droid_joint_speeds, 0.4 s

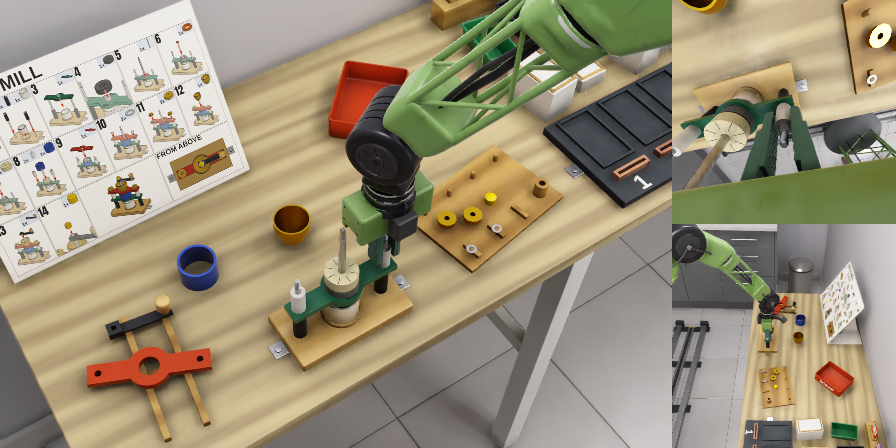R joints -4 44 102 0 35 31, 865 51 98, 0 0 -100, -46 -89 0, 17. Torso joints 664. Base. Camera 576 704 1099, 30 -53 -79, -87 -50 1

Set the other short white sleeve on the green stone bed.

[0.00, 0.00, 0.00, 0.00, 0.00, 0.00, 0.71, 0.000, 0.000, 0.000, 0.000]
